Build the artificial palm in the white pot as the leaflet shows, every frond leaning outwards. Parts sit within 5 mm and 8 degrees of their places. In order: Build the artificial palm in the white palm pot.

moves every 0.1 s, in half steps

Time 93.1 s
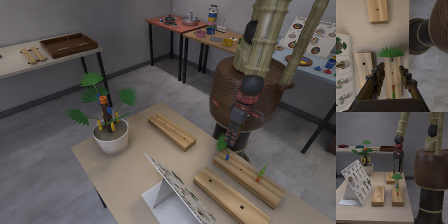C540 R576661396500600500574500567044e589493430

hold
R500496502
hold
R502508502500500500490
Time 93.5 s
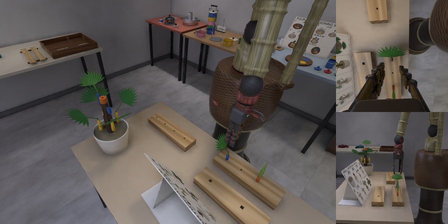C540 R576661396500600500574500567044e589493430

R502528502500498500500
R502560502
R500590502
R501606504
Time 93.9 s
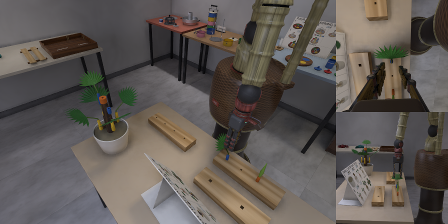C540 R576672396500600501574499568037e586502422

R500604502
R500588502
R503568504
R503542504
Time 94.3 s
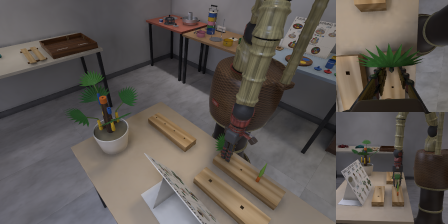C540 R576691396500600501574499568034e582518411

hold
R500502502
hold
R500498502500500500474
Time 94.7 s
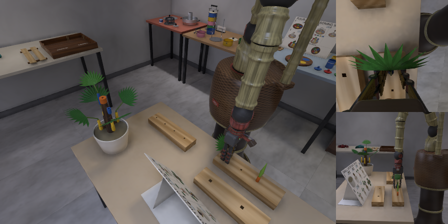C540 R576693396500600500574500568034e582520410

R500496502
hold
hold
hold
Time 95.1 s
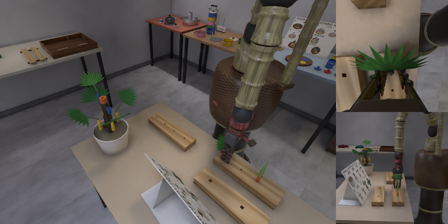C540 R576693396500600500574500568028e582520410

hold
hold
hold
hold
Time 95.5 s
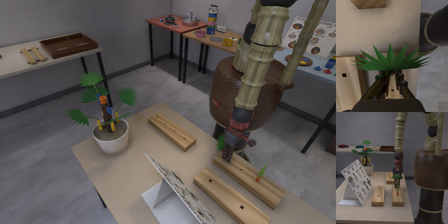C540 R576693396500600500574500568012e582520410

R500498502500500500496
hold
hold
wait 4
R500478502
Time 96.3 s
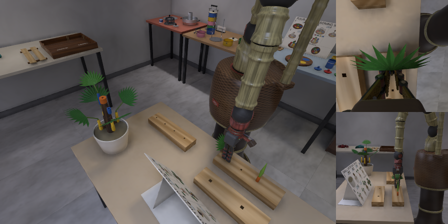C540 R576693396500600500574499568012e582520410

R500458502
R498436502498498500500
R493422505498494500500
R477402506500484500500
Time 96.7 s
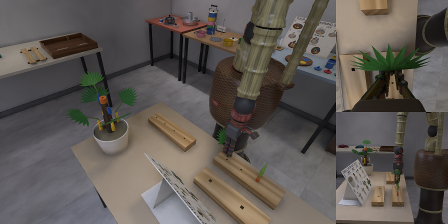C540 R575680396500600499572501570012e583510416

R459386507502474500500
R437384511502460500500
R421390514502450500500
R407402516502440502500
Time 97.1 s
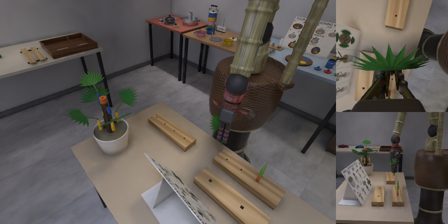C540 R562658398501600499549500587012e581494432

R399410516502436502500
R391418517502432502500
R387422518500428502500
R383428519500424502500
